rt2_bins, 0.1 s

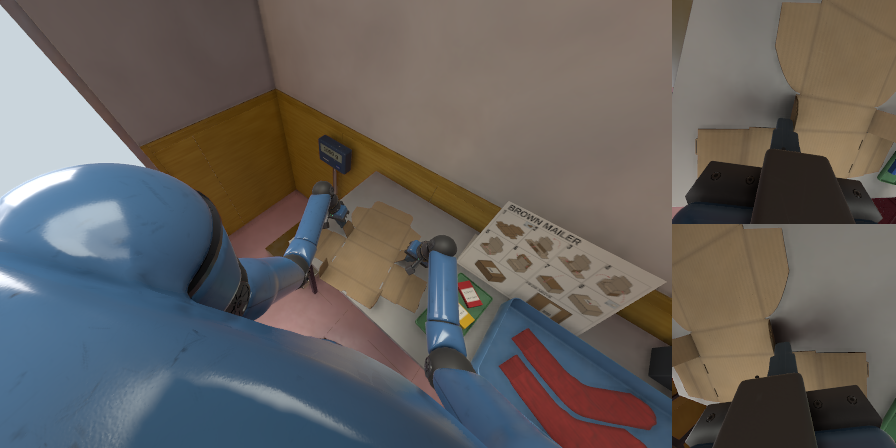R 576 -6 59, 20 29 -94, -4 -95 -30, 0. L 583 292 59, 18 -30 -94, -1 -95 30, 0. Base. Camera 92 37 856, 49 29 -82, 51 -86 0

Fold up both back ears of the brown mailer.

0 129 137 127 130 134 131 255 128 119 127 126 134 125 255 128 128 128
